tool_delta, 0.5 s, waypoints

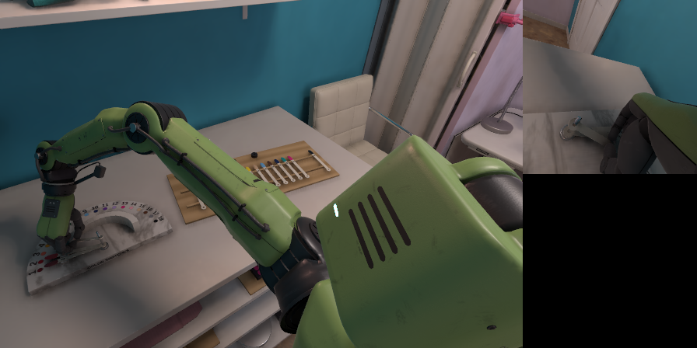R -427 620 460, -1 99 12, -11 12 -99, 0, tips 17 35 107, 19 55 108, 6 43 71, -10 41 63. Base. Camera 659, 3 64 77, 100 -4 0

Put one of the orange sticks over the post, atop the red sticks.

R499500513501500505500t500498500i500502500m500500500r500500500 B500500500
